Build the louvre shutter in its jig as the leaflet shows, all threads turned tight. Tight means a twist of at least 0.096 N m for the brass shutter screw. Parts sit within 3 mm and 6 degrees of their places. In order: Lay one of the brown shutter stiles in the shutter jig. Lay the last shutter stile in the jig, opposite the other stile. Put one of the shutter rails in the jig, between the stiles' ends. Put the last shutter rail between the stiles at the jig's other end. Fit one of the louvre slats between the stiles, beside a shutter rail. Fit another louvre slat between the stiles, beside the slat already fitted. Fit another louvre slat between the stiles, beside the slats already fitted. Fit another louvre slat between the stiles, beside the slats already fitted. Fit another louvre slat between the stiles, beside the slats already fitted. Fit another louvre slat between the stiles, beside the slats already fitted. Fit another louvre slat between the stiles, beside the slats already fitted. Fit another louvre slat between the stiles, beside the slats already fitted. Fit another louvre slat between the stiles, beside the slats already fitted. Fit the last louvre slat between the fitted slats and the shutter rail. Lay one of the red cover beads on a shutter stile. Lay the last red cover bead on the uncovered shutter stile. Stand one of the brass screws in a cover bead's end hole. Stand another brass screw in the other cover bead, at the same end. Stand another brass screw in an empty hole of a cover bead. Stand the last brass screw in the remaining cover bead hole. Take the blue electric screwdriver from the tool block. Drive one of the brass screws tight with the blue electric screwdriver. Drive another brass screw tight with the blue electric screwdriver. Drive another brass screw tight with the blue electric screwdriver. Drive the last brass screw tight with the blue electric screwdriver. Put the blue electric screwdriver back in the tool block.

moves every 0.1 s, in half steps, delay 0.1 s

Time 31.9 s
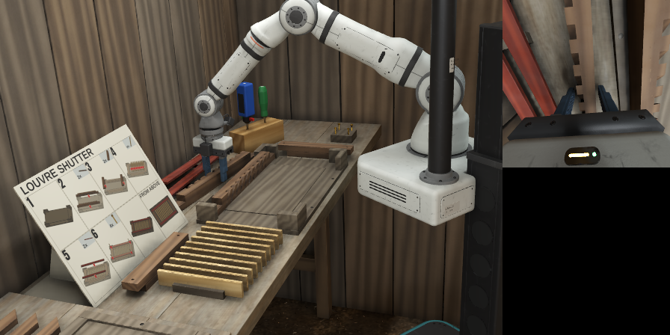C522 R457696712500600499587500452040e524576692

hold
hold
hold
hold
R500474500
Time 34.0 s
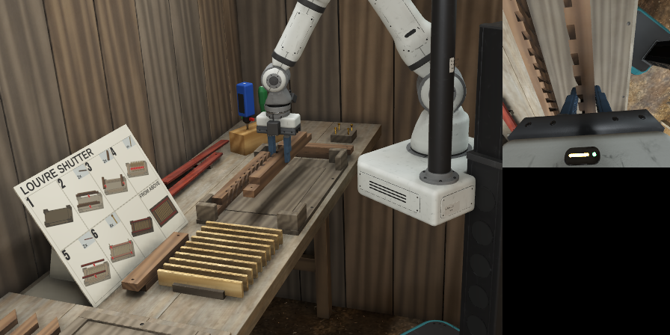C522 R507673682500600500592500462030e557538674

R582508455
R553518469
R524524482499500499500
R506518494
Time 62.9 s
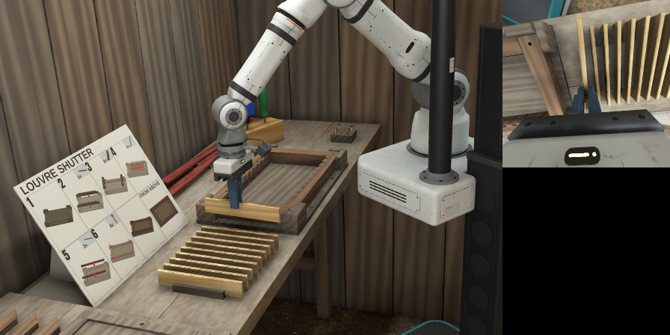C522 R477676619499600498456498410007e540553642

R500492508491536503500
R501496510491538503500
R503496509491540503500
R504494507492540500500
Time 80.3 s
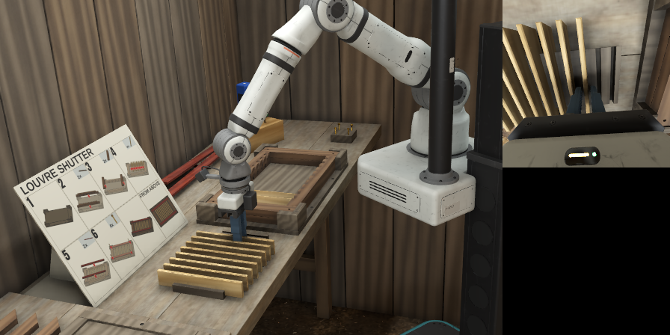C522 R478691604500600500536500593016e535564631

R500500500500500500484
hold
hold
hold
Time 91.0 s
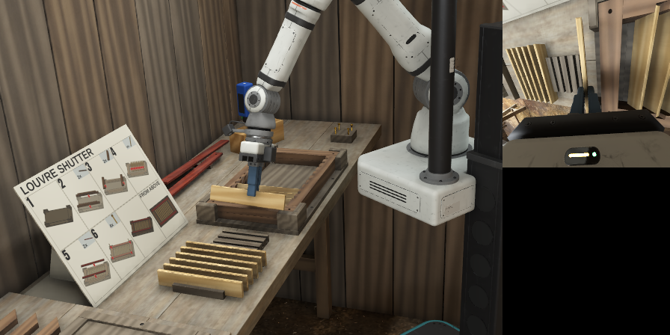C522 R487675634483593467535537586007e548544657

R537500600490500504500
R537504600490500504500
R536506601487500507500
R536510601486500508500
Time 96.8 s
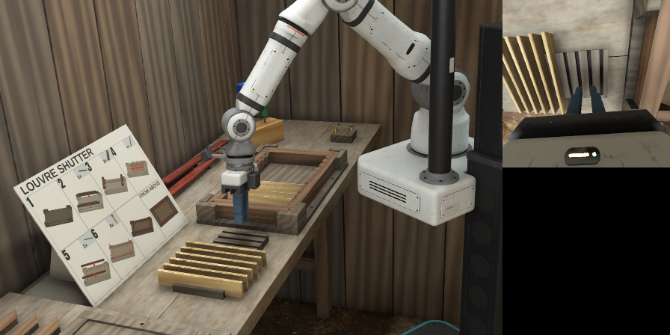C522 R478682607496599490535511593016e540555639

R471510420514502495500
R479508440510500496500
R489502469
R495500489
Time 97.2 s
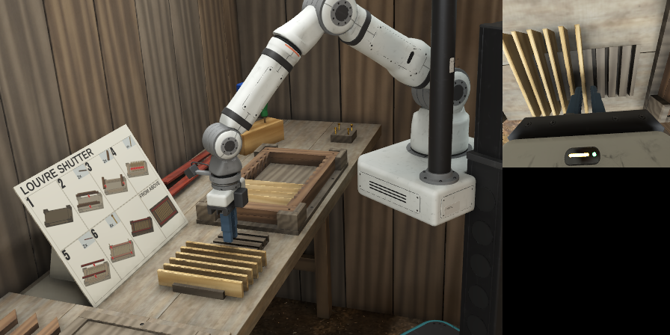C522 R473684592500600500536500593016e536565627

R500500500500500500500
hold
hold
R500516500
R500530500
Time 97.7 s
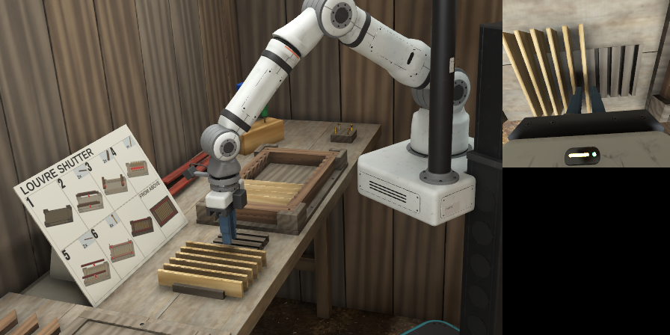C522 R473684591500600500536500593016e536566626

R500538500
R500532500
R503520500
hold
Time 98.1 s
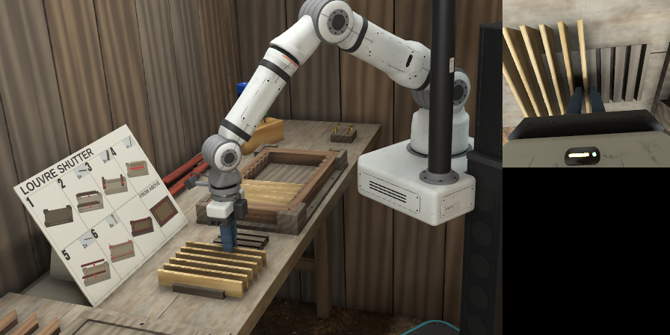C522 R473690591500600500536500593016e533570625

hold
R500498500500500500484
hold
hold
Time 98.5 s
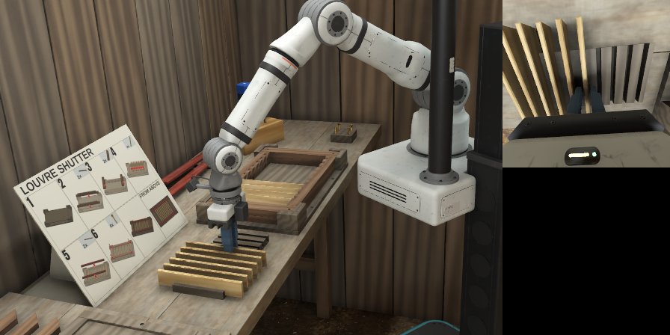C522 R473692591500600500536500593016e533570625

hold
hold
hold
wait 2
R500472500
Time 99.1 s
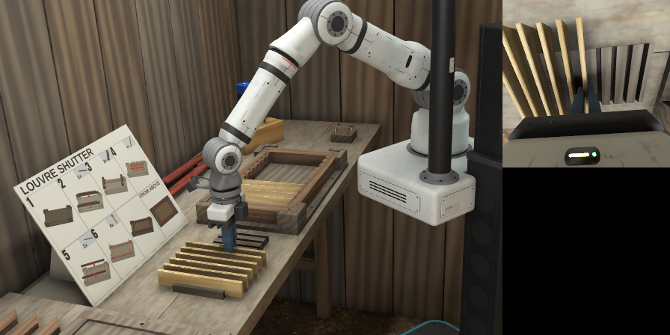C522 R473692591500600500536500593007e533570625

R500446503
R501428507499500501500
R508432517496500501500
R519448546490500504500
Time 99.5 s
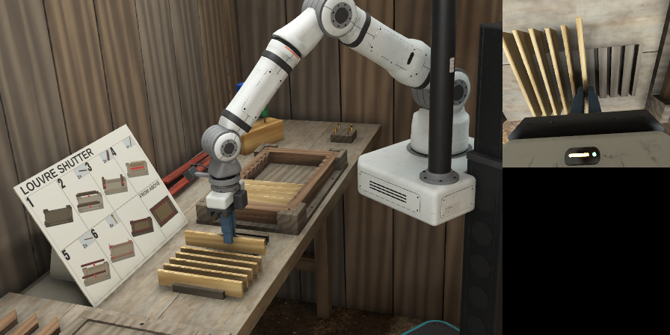C522 R473683592500600500536501593007e536565627

R531466576487500507500
R537484597483502508500
R540494600481502509500
R539500601481502509500
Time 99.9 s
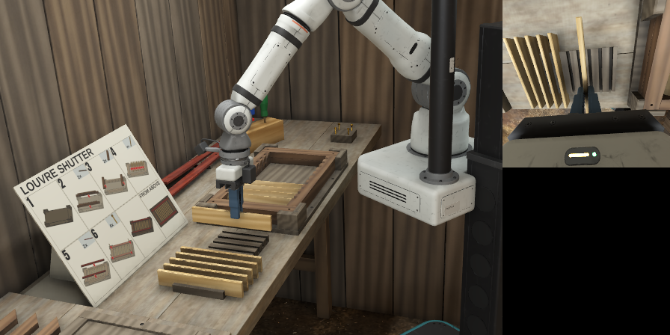C522 R478675605495599490536511593007e543553637

R539500601481500509500
R537500603481500509500
R534500603483500511500
R533498604483500511500
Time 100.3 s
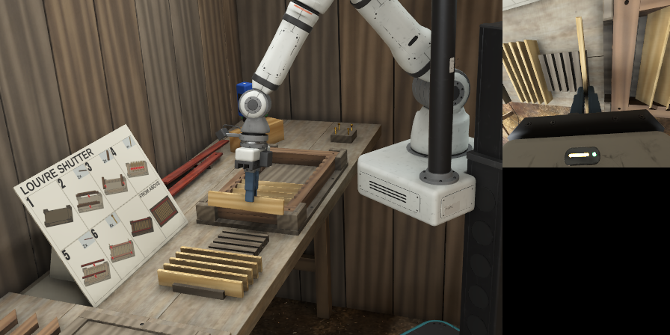C522 R486675626488597477536526590007e548544652

R533500604483500508500
R531502603483500508500
R531504603483500508500
R531504603483500511500
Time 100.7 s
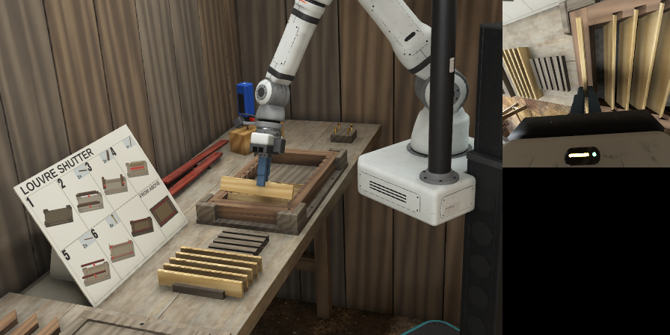C522 R493675648482592465534540585007e551541667

R534506603483500511500
R537508603483500508500
R537510603484500507500
R536510601486500508500
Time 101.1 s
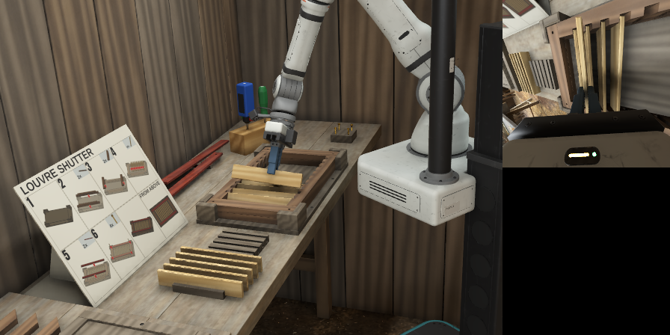C522 R499676669475585453531553579007e552542684

R534510600486500508500
R531508584487500507500
R523506564490500504500
R512504533494500503500
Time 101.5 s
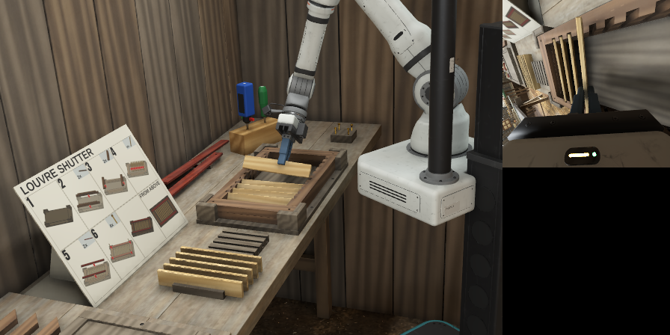C522 R505678687471579446529561573007e554547701

hold
R500500500
hold
R500500500
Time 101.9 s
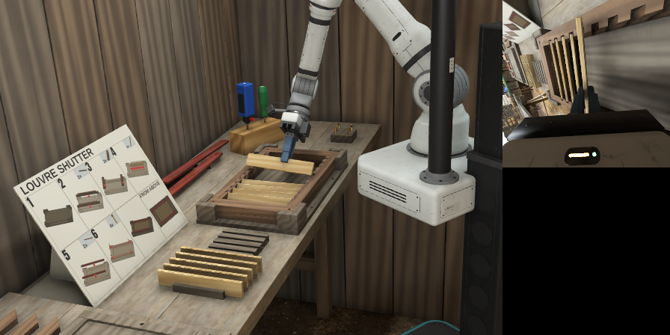C522 R508679693470576443527565571007e555549705

R497506494
R496512490501502501500
R498516486
R498516486
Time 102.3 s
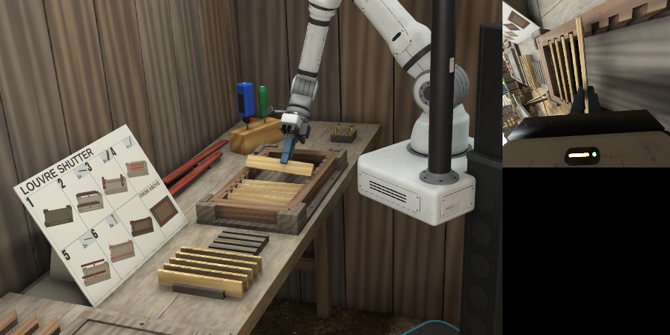C522 R507680693469576443528564571007e554549705

R499512487
R499508490
R499510490499496496500
R495514489497492491500
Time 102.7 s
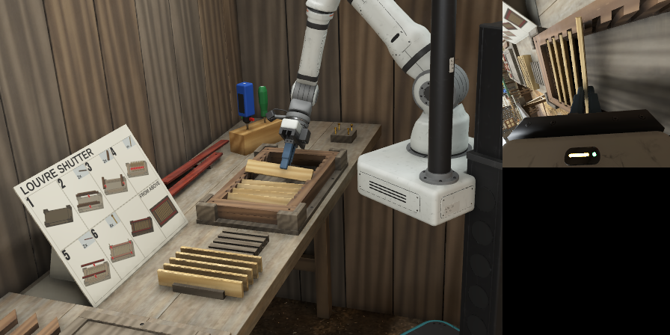C522 R507683690469576444528564571007e552551705

R492522483496492490500
R491526479497494494500
R491526479
R492522483
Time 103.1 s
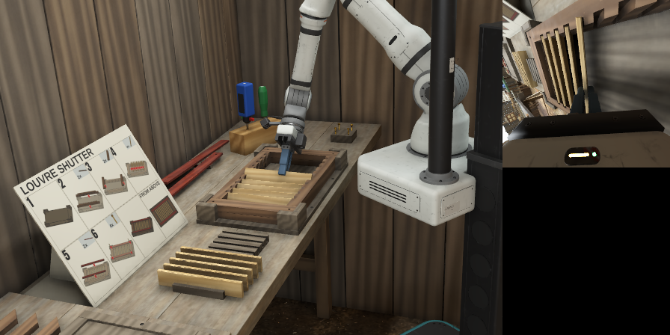C522 R505687687475577441528564571007e547554705

R496512490
R499504496
hold
hold
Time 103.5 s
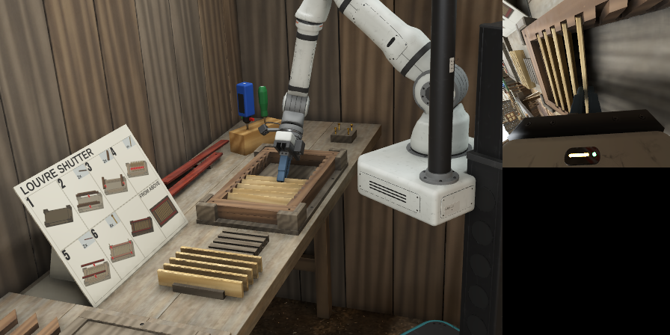C522 R504690685476577440528564571007e544557704

R500500500500500500510
R500500500500500500509
hold
hold
hold
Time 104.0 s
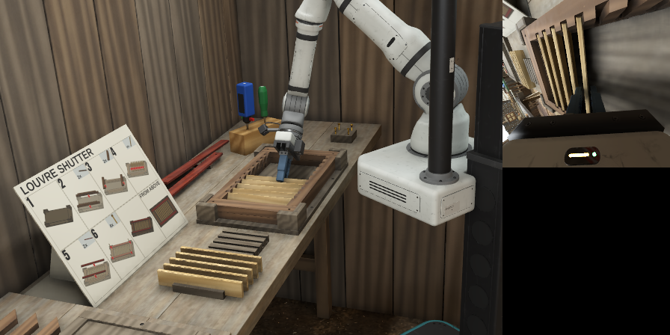C522 R504690685476577440528564571016e544557704

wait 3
R505480514
R511460526
R508452514504500499500
R498460483507500496500
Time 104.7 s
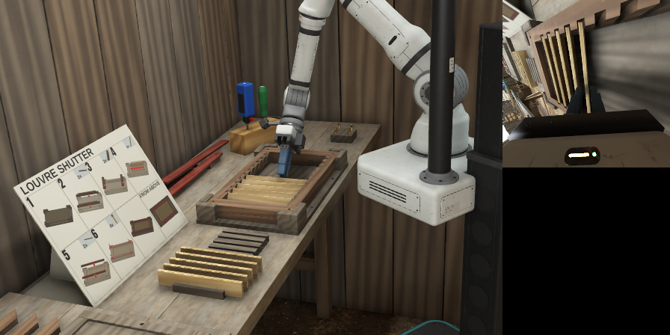C522 R506685688476577441528564572016e548554704

R483476442513500493500
R474490414516500493500
R470496399517500495500
R467498396519500493500
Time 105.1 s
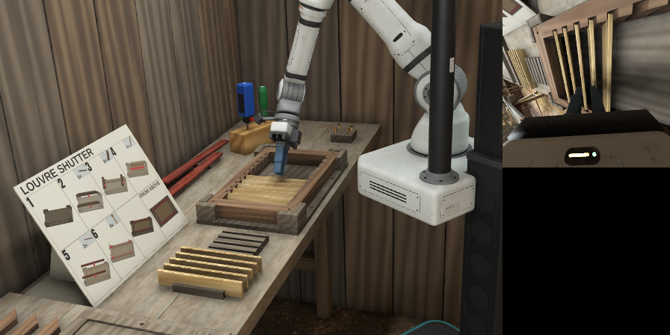C522 R502680675479583448530556577016e549547693

R466498397517500492500
R466500397517500492500
R464500399519500493500
R463498397519500493500
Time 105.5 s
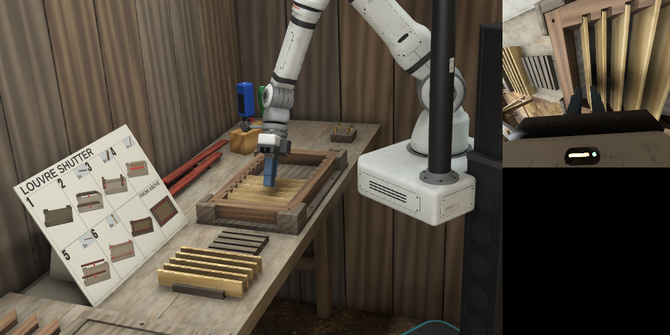C522 R495680654484590460533543584016e547545675

R463498397519500493500
R461500399517500492500
R463502400517500492500
R463504400519500493500
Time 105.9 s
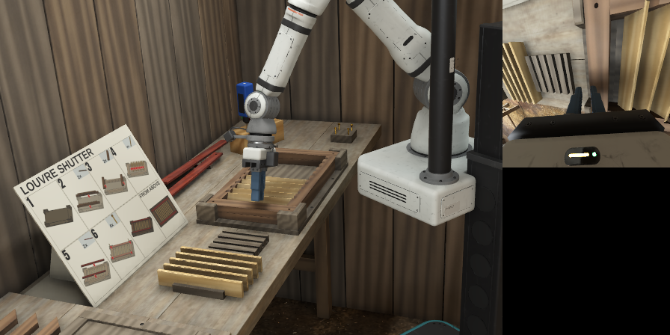C522 R488680633489595472534530589016e545546658

R461506399519500493500
R461508399516502493500
R463508400516502493500
R463508400516500493500
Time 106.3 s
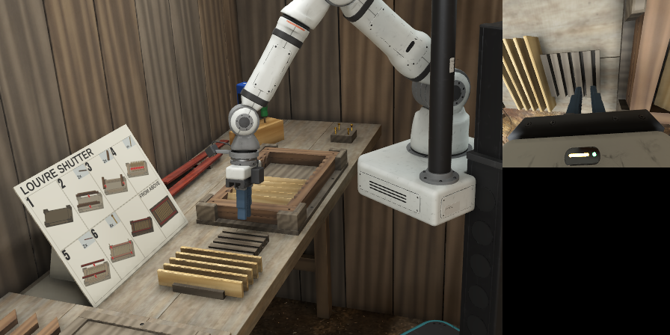C522 R480682612494599485536517592016e541552643

R464508399516500493500
R464510402516502493500
R471510417514500495500
R476508437510500496500
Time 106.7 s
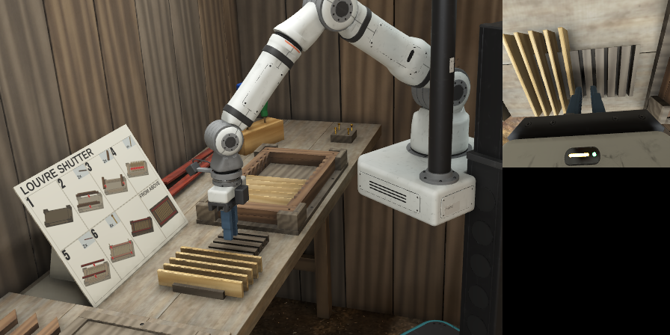C522 R474683593499600495536505593016e537563629

R487504466504500499500
R495500489
hold
hold
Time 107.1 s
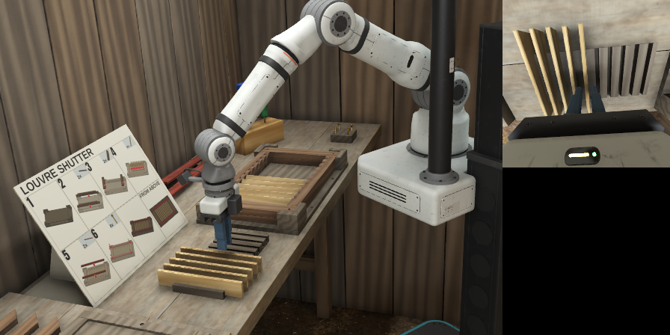C522 R470685585500600500536500593016e534570623

R500514500
R501530501
R501536501
R500532500
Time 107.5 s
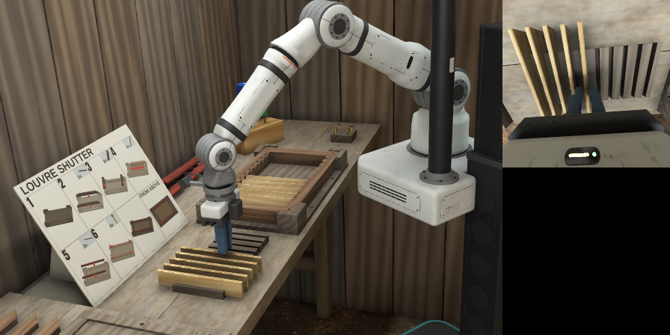C522 R471688585500600500536500593016e534572622

R500518500
hold
hold
R500500500500500500484
hold
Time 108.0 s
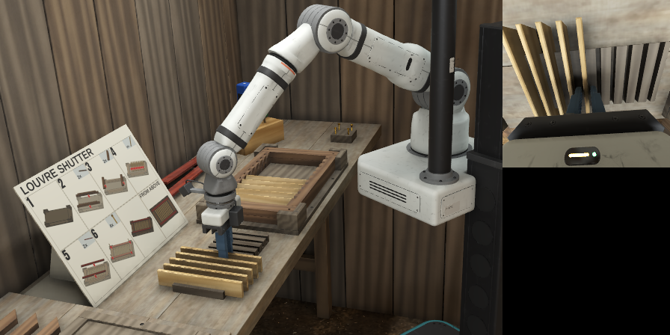C522 R471692585500600500536500593016e533574622

hold
hold
hold
hold
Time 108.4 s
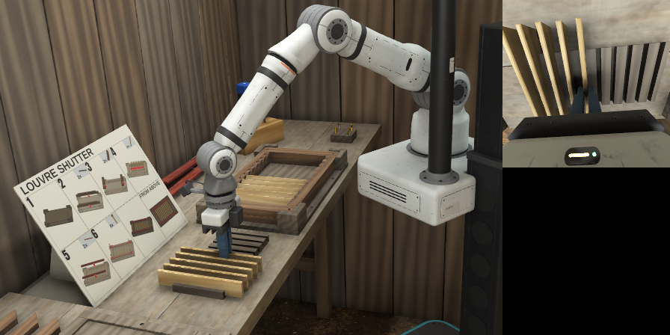C522 R470692585500600500536500593007e532574622

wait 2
R500472500
R501444501
R503426509499500501500
R509430521499500501500
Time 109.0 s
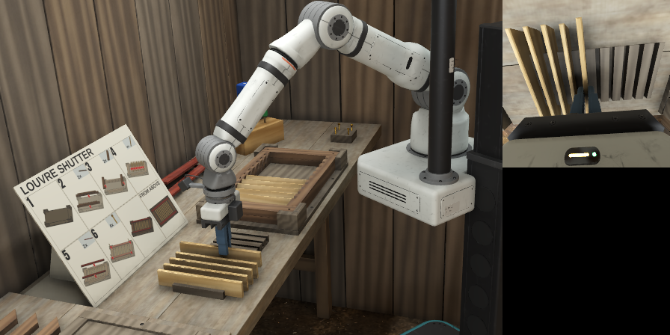C522 R470686585500600500536500593007e534571623

R520448550493500504500
R532468577489500505500
R539486599484502507500
R540494603484502507500
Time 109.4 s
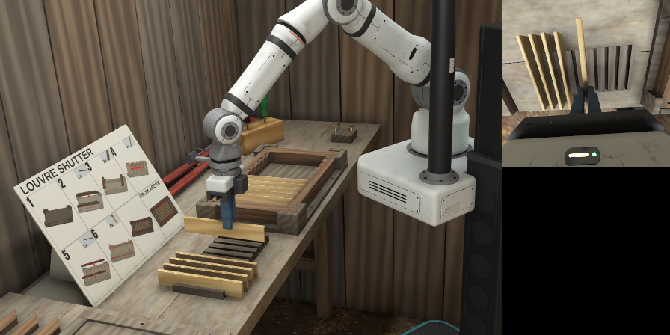C522 R473676592498600496536504593007e540558631

R541500604486500508500
R541500604486500508500
R540500606486500508500
R537498606484500507500
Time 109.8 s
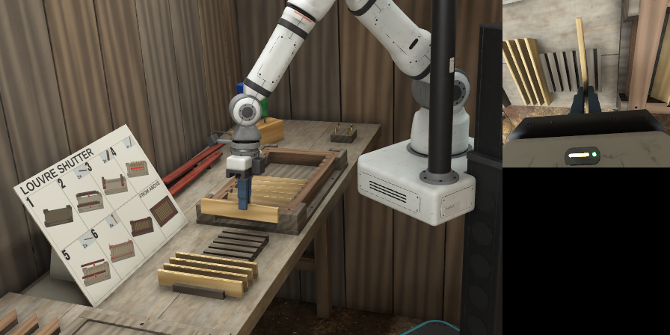C522 R482675616491598483536519591007e546548645

R537498606483500508500
R536500604483500508500
R534500606484500510500
R534500606484500510500
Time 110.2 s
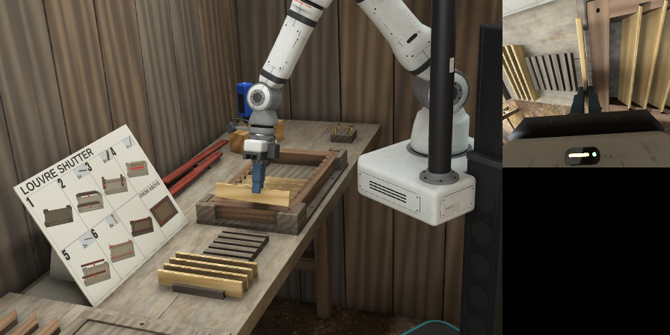C522 R489675635486595473535530589007e550542660

R534502606484500510500
R534504606483500508500
R534506606483500508500
R536508604486500508500
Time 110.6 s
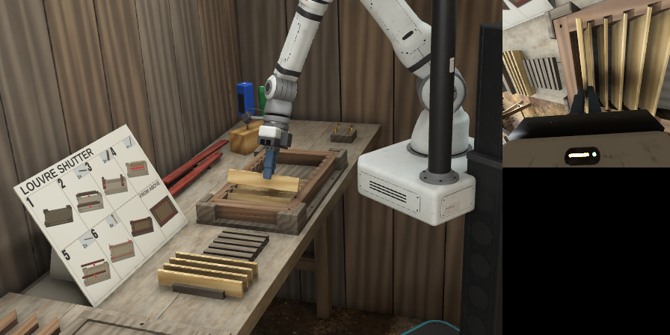C522 R496675657480590462534543584007e553541675

R536508604486500508500
R536508604486500508500
R537510606484500507500
R536510601484500507500
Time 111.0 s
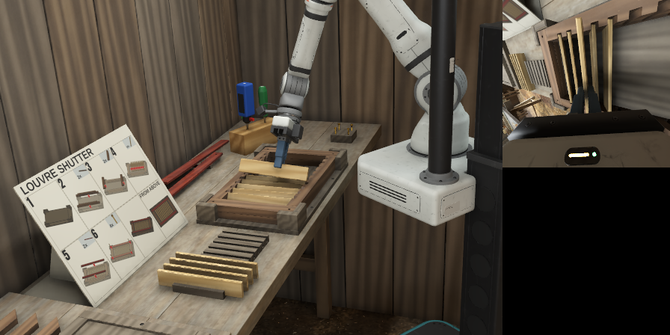C522 R503676678475584452531554578007e554544693

R530508587489500505500
R524506566491500505500
R515504536
hold
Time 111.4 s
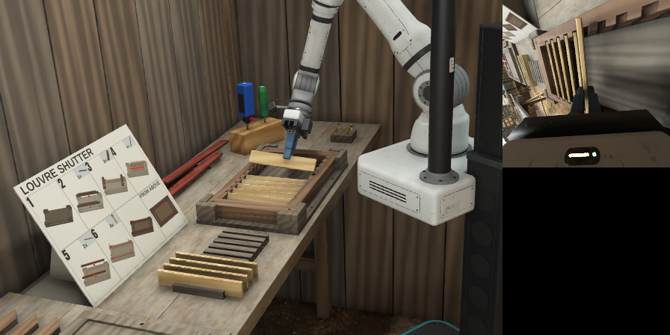C522 R510678699470577443528564572007e557549708

hold
hold
R497506494
R495512489501502501500
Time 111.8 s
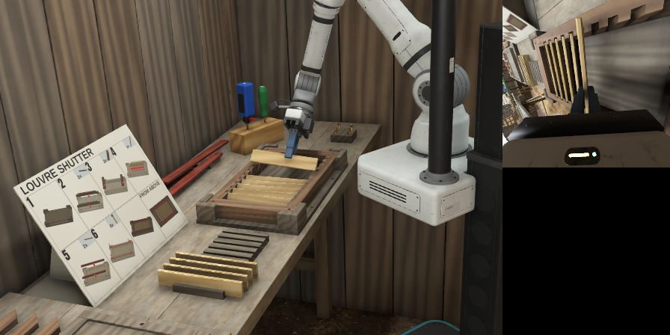C522 R511679701470576443527564572007e558549709

R493516484
R496516484
R499512487
R500508492
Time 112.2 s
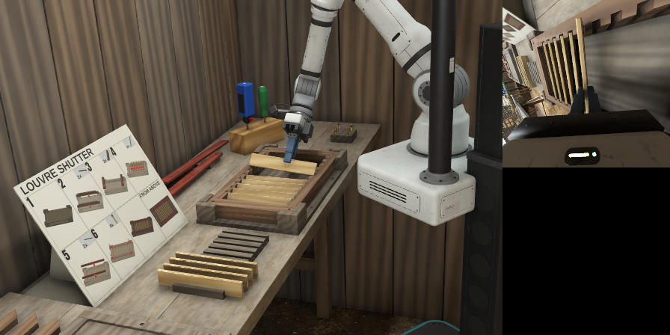C522 R510682698469577444528564572007e555551709

R497510491499496496500
R496516487496492490500
R492522483496492490500
R491526479497494494500
